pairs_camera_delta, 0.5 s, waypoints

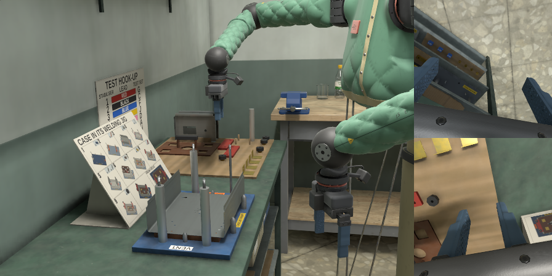R 45 -82 1760, 4 97 25, -26 25 -93, 36. L 272 223 1047, 4 97 24, 18 23 -96, 110. Base. Camera 583, -4 -97 -24

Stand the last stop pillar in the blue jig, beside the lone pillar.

R: position x=+65 y=-45 z=+188 rotation rx=-0.1 ry=+0.5 rz=+0.1 grip=+3 | L: position x=+0 y=-1 z=+1 rotation rx=-0.1 ry=+0.0 rz=+0.0 | base forward=+0 left=+0 turn_left=+0.0
